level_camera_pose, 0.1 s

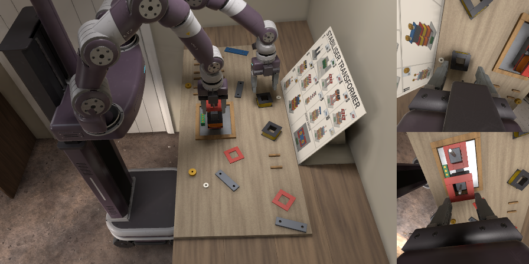R -20 852 775, -1 100 4, 100 1 0, 55. L 174 905 920, 0 99 -16, -99 -2 -11, 68. Base. Camera 1007, -7 78 62, 100 9 0
R495713444499600504600501500055 L543726480500599484401498489068 B500500500

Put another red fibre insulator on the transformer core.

R495717444500600504600500500045 L545730480501599484401500489068
